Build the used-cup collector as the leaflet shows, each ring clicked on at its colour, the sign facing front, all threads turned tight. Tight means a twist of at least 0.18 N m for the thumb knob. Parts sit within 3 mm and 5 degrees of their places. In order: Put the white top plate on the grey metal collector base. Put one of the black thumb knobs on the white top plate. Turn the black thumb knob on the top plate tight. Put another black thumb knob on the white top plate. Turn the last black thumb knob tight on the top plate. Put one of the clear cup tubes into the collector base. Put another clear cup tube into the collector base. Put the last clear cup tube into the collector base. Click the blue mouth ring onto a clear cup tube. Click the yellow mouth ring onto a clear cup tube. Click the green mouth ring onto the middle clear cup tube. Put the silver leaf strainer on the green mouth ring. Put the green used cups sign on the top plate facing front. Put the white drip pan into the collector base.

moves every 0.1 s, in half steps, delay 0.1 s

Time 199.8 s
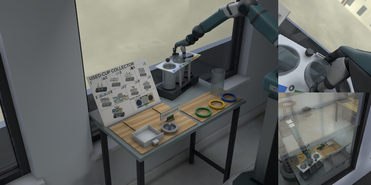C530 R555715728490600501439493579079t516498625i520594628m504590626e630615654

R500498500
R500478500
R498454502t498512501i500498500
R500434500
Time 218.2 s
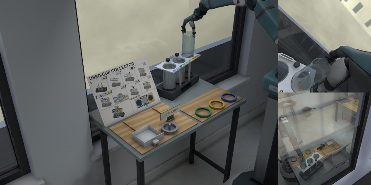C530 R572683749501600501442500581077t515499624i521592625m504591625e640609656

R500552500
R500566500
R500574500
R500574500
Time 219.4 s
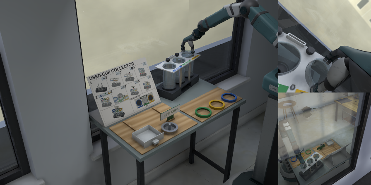C530 R573716749501600501442500581077t515499624i521592626m504592626e636621663

R500506500
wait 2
R500500500t501513501i499491501m500495500
Rt500504500i500497500m500498500
Rt500499500i500501500m500501500
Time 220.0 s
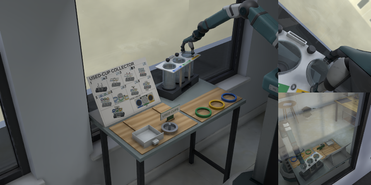C530 R572717749501600501442500581078t515499624i521592626m504592626e636621663

Rt500497500i500503500m500503500
Rt500496500i500505500m500506500
Rt500493500i500508500m500511500
Rt500495500m500508500
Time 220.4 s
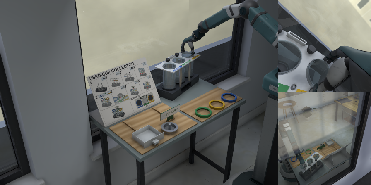C530 R572717749501600501442499581087t515495624i521597626m504596626e636621663

hold
hold
Rt500501500
hold
hold
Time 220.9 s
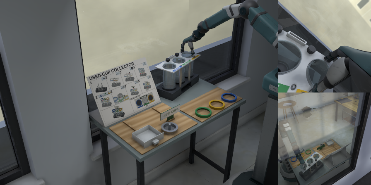C530 R572717749501600501442500581096t515492624i521602626m504603626e636621663

hold
R500484500t500496499i500504499m500504500
R502468498
R507464491
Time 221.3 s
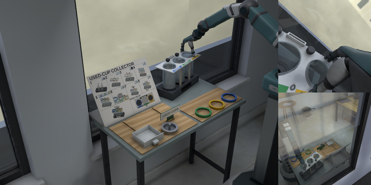C530 R572715749501600501442500581096t515489623i521603625m504605626e636621663

R515466479
R530464459
R547464438
R564478426498502500500
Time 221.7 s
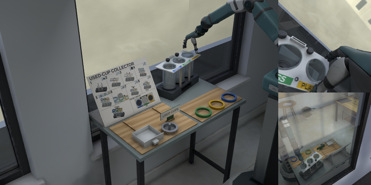C530 R579706740501600502442499581096t515488623i521605624m504606626e641608656

R573500422498504500500
R576524426498504500500
R574540430498504498500
R571552435498504498500
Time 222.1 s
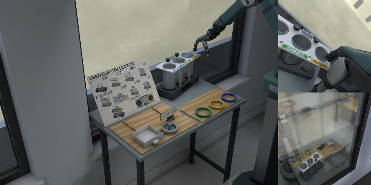C530 R593709726500600502444499583096t515488623i521605624m504606626e647598649

R570562439498506500500
R566566441498506500500
R564570442498506500500
R562572442498506500500
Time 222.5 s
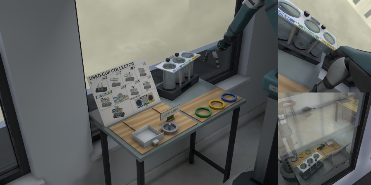C530 R609724710500600501449499586096t515488623i521605624m504606626e651596648

R562574442498506500500
R560576442500506498500
R558576445500504500500
R554576445500506500500
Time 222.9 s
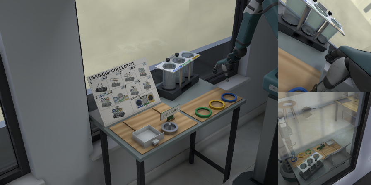C530 R620738699500600501452499588096t515488623i521605624m504606626e650600653

R550572446500506500500
R542558455
R531544467500502498500
R518536483
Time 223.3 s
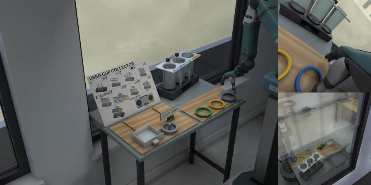C530 R630752688500600501455499589096t515488623i521605624m504606626e647611662

R505530495
R500516500
hold
hold
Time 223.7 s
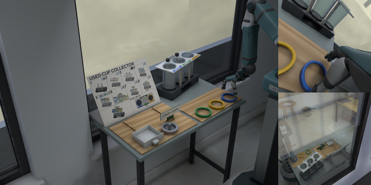C530 R632757687500600501455500589096t515488623i521605624m504606626e646617666

hold
hold
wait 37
R500512500
R500524500
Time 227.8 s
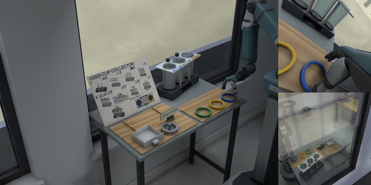C530 R632757687500600500455500589096t515488623i521605624m504606626e646617666

R500528500
R498526500
R500524500
R500522500
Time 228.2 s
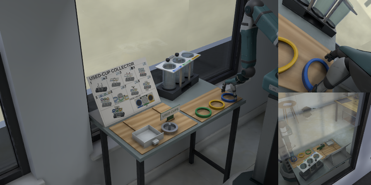C530 R631764687500600500455500589096t515488623i521605624m504606626e644624670

R500512500
hold
hold
hold
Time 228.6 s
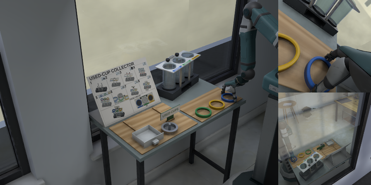C530 R631766687500600500455500589096t515488623i521605624m504606626e644625671

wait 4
Rt500505501i500497501m500498500
Rt500509501i500492501m500495499
Rt500508501m500495500
Rt500503501i500498501m500495500
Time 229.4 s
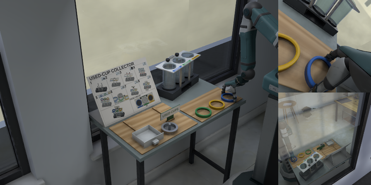C530 R632766687500600500455500589093t515493624i521600625m504602625e644625671

Rt500501500i500501500m500495500
Rt500501501m500495500
Rt500508501i500494501m500499500
Rt500519503i500490502m500498501
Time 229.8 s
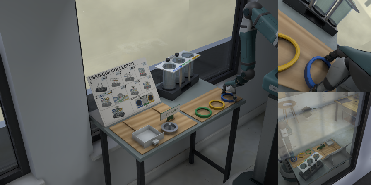C530 R631766687500600501455499589092t515492624i521600626m504599625e644625671

Rt500529502i500486502m500495500
R500490500t501529502i499485502m500494500
R500476500
R492468501i499485502
R482468503500496500500
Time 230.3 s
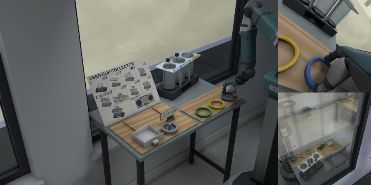C530 R631762687500600501455500589090t515494624i521599626m504598626e645621668

R462458506500492500500
R443444509500488500500
R431432511500486500500
R425426511500484500500
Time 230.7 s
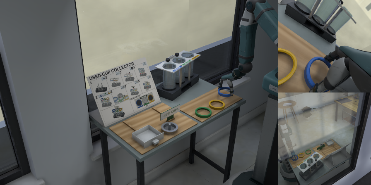C530 R622752689500600501449499586090t515494624i521599626m504598626e643609659

R421424512500484500500
R419424514500486500500
R417424515498486500500
R417424515500488500500
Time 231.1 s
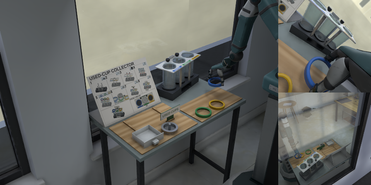C530 R605735692500600501439500579090t515494624i521599626m504598626e644599646

R417426515500488500500
R416430517500488500500
R412432519500490502500
R410436520500490502500
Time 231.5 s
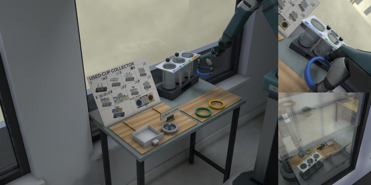C530 R587719696500600500432500573090t515494624i521599626m504598626e643594639

R406442518500490500500
R404450521500490500500
R400460521500490502500
R396472520500490502500t503528502i499486502
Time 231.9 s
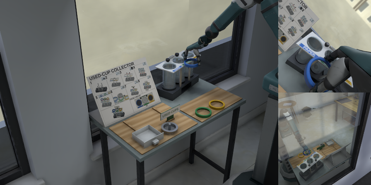C530 R567707701501600500427500568090t515494624i521599626m504598626e638597639

R394488520500490502500
R397504518502490502500
R417514515500492502500
R440518507500496502500
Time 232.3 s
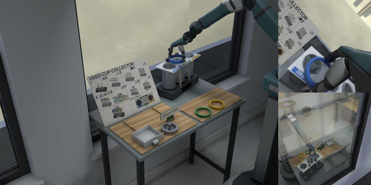C530 R545706706501600500422500562090t516494624i521599626m504598626e627608643

R468520503500498502500
R488524500
R498518500
hold
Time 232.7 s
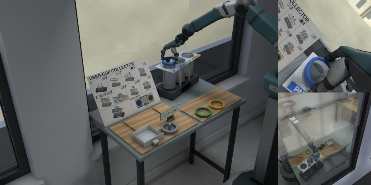C530 R538710707500600500421500561090t516494624i521599626m504598626e623613645

hold
Rt500528502i499486502m501494500
Rt500530501
R500502500t501536500i499481502m501492500
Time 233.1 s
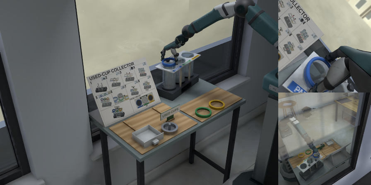C530 R538711707500600500421500561090t516494624i521599626m504598625e623613645

R502502500500502502500t501537500i499481502m501491500
R502502500
R500502500498502502500i499480502
R500502500498504502500
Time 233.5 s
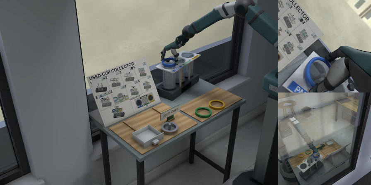C530 R539711707499600500422499563089t515494624i521599626m504598625e623613645

R500502500
R500502500498502500500
R500502500498504502500
hold
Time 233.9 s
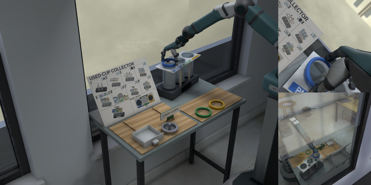C530 R538712707497600499424499565089t515494624i521599626m504598625e623613645

R502502500498502502500
Rt503536500i499481502
R500502500498502502500
R500502500498504502500
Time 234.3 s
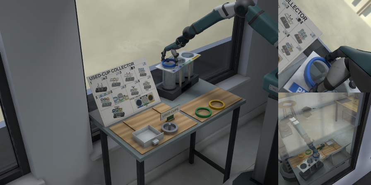C530 R539712707496600498425498566089t515494624i521599626m504598625e623613645

hold
R500502500498502502500
R500502500498504502500
R500504500
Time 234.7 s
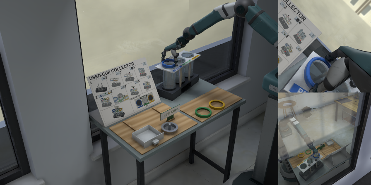C530 R538713707494600497427498568089t515494624i521599626m504598625e623613645

R502508500
R502510500
R500510500
R500510500
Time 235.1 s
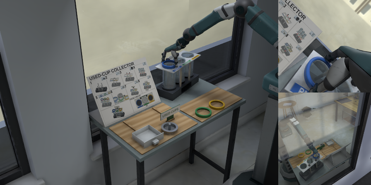C530 R539715707494600497427498568089t515494624i521599626m504598625e623614646

R500510500
R500510500
R500512500
R500516500
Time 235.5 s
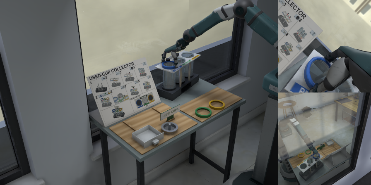C530 R538716707494600497427497568090t515494624i521599626m504598625e622615646

R500520500
R500524498
R502528498
Rt501537501i499479502m500491500
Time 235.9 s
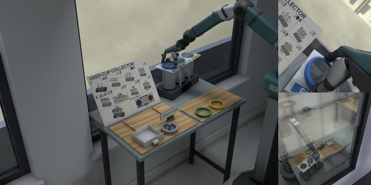C530 R538716707493600498427497568090t515494624i521599626m504597625e622615646

R502528500
hold
R502526498
Rt501534501i499485502m500493500
R502522498t500515502i500492502m500497500
R502516498t500499500i500501500m500501500
R502510498t500497500i500502500m500502500
R502502498t500496499m500504500
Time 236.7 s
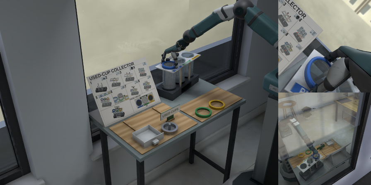C530 R538717707494600497427497568093t515491624i521601626m504599625e622616646

R502496498t501496499i500501499m500509500
Ri500503499m500507500
Rt500499500i500504499
Ri500505498
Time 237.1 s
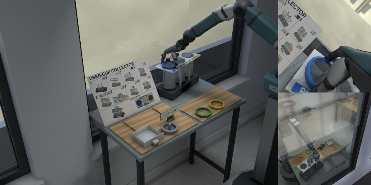C530 R538717707494600497427498568096t515487623i521603625m504606625e622615646

hold
R500498500i500501500
R500488500
R500472500
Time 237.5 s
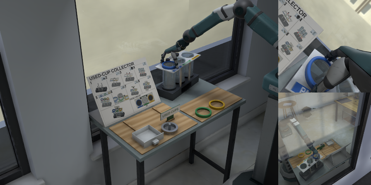C530 R539716707494600497427498568096t515488623i521607624m504607625e623615646

R506466497
R516470496500502500500
R536470486
R559464475500502500500
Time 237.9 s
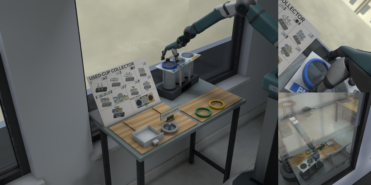C530 R540710706494600497427498568096t515488623i521606624m504607625e625611644

R579474462500502498500
R590492454500502498500
R591516450
R589536446499500496500
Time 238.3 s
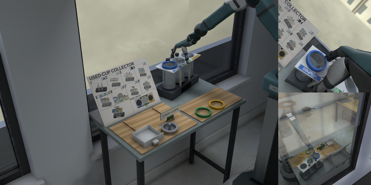C530 R556705698494600498428497570096t515488623i521606624m504607625e635599638

R583552447
R578560452501498496500
R572568455
R568574455501498496500
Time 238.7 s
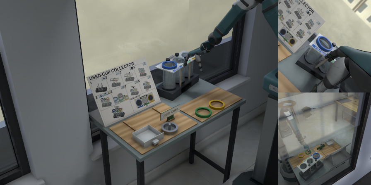C530 R576717686496600499428498569096t515488623i521606624m504607625e640594635

R566578456
R562578456499498496500
R562580458
R563580462502500498500
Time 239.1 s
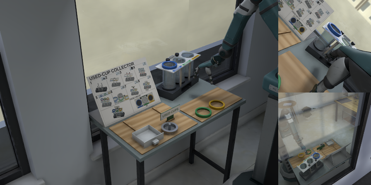C530 R590734676499600500427499568096t515488623i521606624m504607625e635600641

R563578464502502498500
R562572466
R551558474500504498500
R538538484500504500500
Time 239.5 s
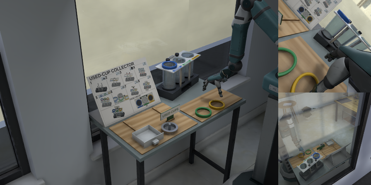C530 R602749669500600500428499569096t515488623i521606624m504607625e630608647

R523528492
R510526497
R502518500
R500508500
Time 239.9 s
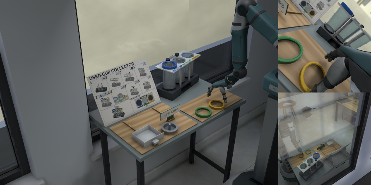C530 R608757666500600500429500570096t515488623i521606624m504607625e627616652

hold
hold
R500510500
R502522500
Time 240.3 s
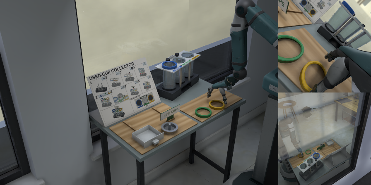C530 R608758666500600501429499570096t515488623i521606624m504607625e627618653

R502528500500502500500
R502528502
R502524500500500500500
R500520500
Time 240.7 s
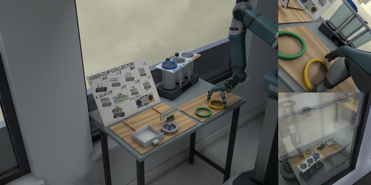C530 R608763666500600500429500571096t515488623i521606624m504607625e625622655

R498512500
hold
hold
hold
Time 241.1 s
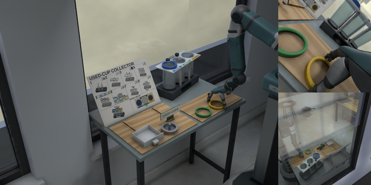C530 R608766666500600500429500571096t515488623i521606624m504607625e624625656

Rt500505501i500492501m501495500
hold
Rt500507501i500493500m500495500
Rt500502500i500500501m500494500
hold
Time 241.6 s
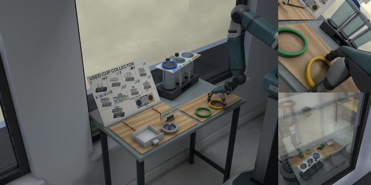C530 R608766666500600500429500571094t515492624i521599625m504602625e624625656

Ri500499500m500495500
Rt500512502i500492501m500498500
Rt500522503i499487502m500496501
Rt501530502i499484502m500493501
